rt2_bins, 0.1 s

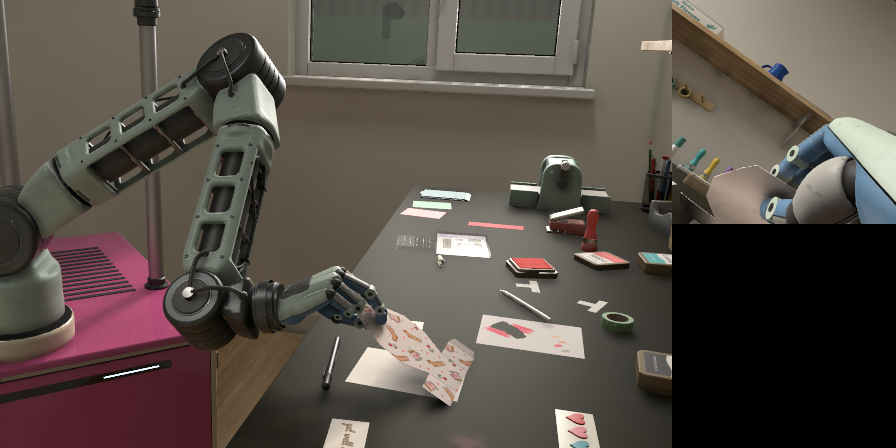R 848 276 66, 52 72 -47, 36 31 88, 0, tips 13 31 104, 20 43 105, 5 43 105, -8 36 47, -18 35 43. Camera 1498 -182 391, -83 50 -26, 51 86 3

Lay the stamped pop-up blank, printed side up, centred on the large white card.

0 127 128 124 126 132 127 223 128 126 128 128 131 128 128 131 128 128 128 128 128 128 128
